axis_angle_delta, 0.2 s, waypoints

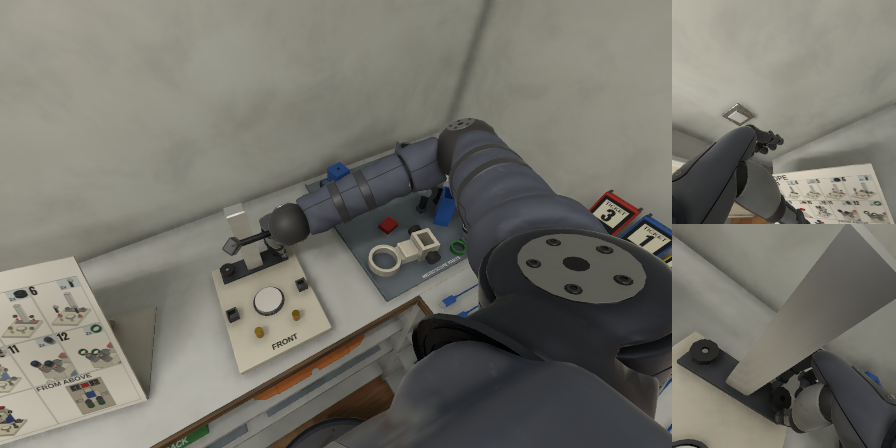R 518 -209 49, 0 2 -100, 97 -23 0, 10, tips 4 29 126, 27 63 126, 7 45 69, -10 42 62, -22 41 56. L 550 200 443, 0 0 -100, -100 0 0, 96, tips 15 12 123, 21 -106 124, 4 -106 125, -13 -107 122, -28 -104 102. Base. Head -40 50. Camera 109 -49 644, 49 -41 -77, -64 -76 0

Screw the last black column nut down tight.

right position: 0.0 0.0 0.0; rotation: -0.52 0.58 -0.63 0.1; gripper: 0.0; thumb: 1.4 1.7 -0.6; index: -0.7 -1.6 -0.7; middle: 0.0 0.0 0.0; ring: 0.0 0.0 -0.1; little: 0.0 0.0 0.0
left position: 0.0 0.0 0.0
base: 0.0 0.0 0.0
head: 0.1 -0.2
